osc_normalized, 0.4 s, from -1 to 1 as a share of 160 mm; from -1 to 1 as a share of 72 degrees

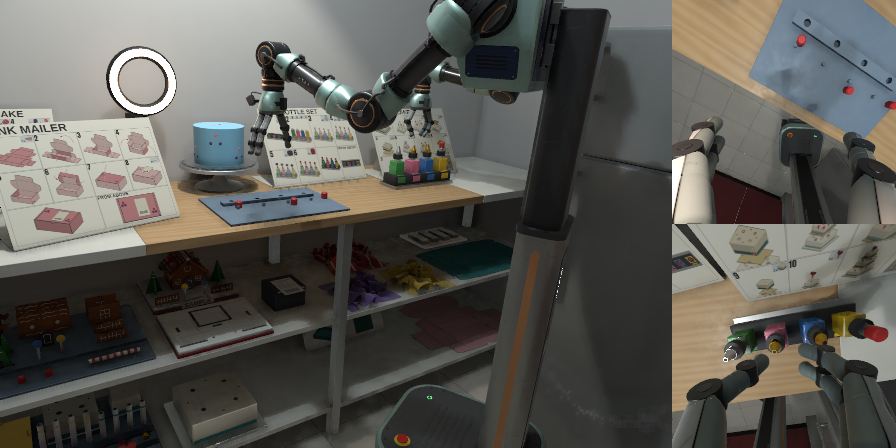R 451 -541 202, 0 0 -100, -56 -83 0, 31, tips 0 -25 145, 12 23 146, -12 24 147. L 588 194 221, 0 0 -100, 0 -100 0, 126, tips 0 75 145, 12 -74 147, -12 -74 147. Base. Camera -233 1282 466, 46 -83 -32, -86 -50 6

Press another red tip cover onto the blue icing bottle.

[0.000, 0.004, 0.001, 0.000, 0.000, 0.000, 0.50, 0.000, 0.000, 0.000, 0.000, 0.000, 0.000, 0.000, 0.000, 0.000, 0.002, 0.001, -0.001, 0.000, 0.000, 0.000, -1.00, 0.000, 0.000, 0.000, 0.000, 0.000, 0.000, 0.000, 0.000, 0.000, 0.169, 0.196, 0.156]
